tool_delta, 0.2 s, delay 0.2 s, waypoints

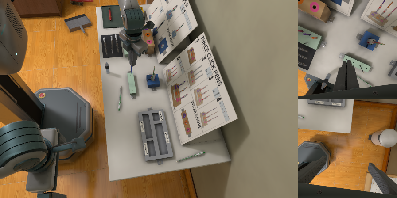R -195 635 101, 0 100 0, 11 0 -99, 128. L -14 805 628, 0 100 0, 69 0 -73, 2. Camera 922, 7 88 47, 100 -8 0

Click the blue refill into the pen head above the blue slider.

R500500500500500500500 L520575461500499532498
